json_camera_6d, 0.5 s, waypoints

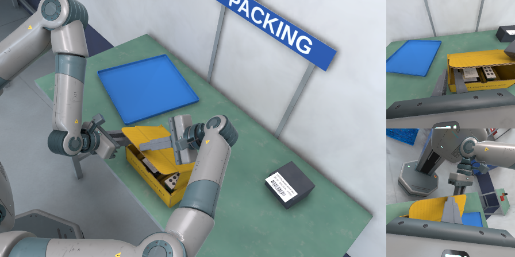R -141 53 973, -81 17 56, -17 -98 4, 0. L -206 30 1107, 52 -3 85, 70 59 -41, 20. Base. Camera 1827, 12 -63 -77
{"right": {"position": [-0.141, 0.053, 0.973], "rotation": [-0.556, 0.063, -0.829, -0.173, -0.984, 0.041], "gripper": 0.000}, "left": {"position": [-0.206, 0.030, 1.107], "rotation": [0.488, -0.810, -0.324, 0.698, 0.585, -0.412], "gripper": 0.020}, "base": [0.000, 0.000, 0.000]}

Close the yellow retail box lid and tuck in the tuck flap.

{"right": {"position": [-0.141, 0.053, 0.972], "rotation": [-0.557, 0.066, -0.828, -0.175, -0.984, 0.039], "gripper": 0.000}, "left": {"position": [-0.247, 0.001, 1.089], "rotation": [0.658, -0.739, -0.144, 0.599, 0.630, -0.495], "gripper": 0.056}, "base": [0.000, 0.000, 0.000]}
